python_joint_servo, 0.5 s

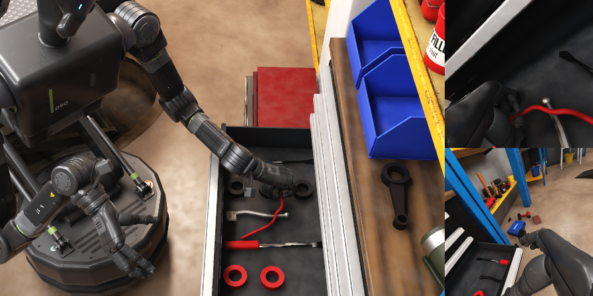R joints 43 18 -29 134 1 -94 101, 557 -97 755, 51 61 -60, 71 -70 -10, 96, tips 15 -12 123, 21 106 124, 4 106 125, -13 107 122, -28 104 102. L joints 22 16 -7 98 -25 -75 64, 538 373 470, 11 14 -98, -60 -78 -18, 0, tips 18 -35 106, 20 -54 108, 6 -44 66, -10 -42 58, -22 -41 52. Torso joints 84. Camera 1092 -391 1740, -48 45 -75, 68 73 0
right.servo_j([0.752, 0.305, -0.501, 2.340, 0.011, -1.649, 1.761])
right.gripper.move(0.096)
right.move_thumb(0.015, -0.012, 0.123)
right.move_index(0.021, 0.106, 0.124)
right.move_middle(0.004, 0.106, 0.125)
right.move_ring(-0.013, 0.107, 0.122)
right.move_little(-0.028, 0.104, 0.102)
left.servo_j([0.390, 0.285, -0.114, 1.704, -0.435, -1.311, 1.113])
left.gripper.move(0.000)
left.move_thumb(0.018, -0.035, 0.106)
left.move_index(0.020, -0.054, 0.108)
left.move_middle(0.006, -0.044, 0.066)
left.move_ring(-0.010, -0.042, 0.058)
left.move_little(-0.022, -0.041, 0.052)
torso.move(0.084)

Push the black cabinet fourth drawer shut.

left.servo_j([0.390, 0.286, -0.113, 1.709, -0.433, -1.315, 1.110])
left.gripper.move(0.010)
left.move_thumb(0.017, -0.028, 0.106)
left.move_index(0.017, -0.066, 0.108)
left.move_middle(0.006, -0.043, 0.075)
left.move_ring(-0.010, -0.040, 0.066)
left.move_little(-0.021, -0.039, 0.060)
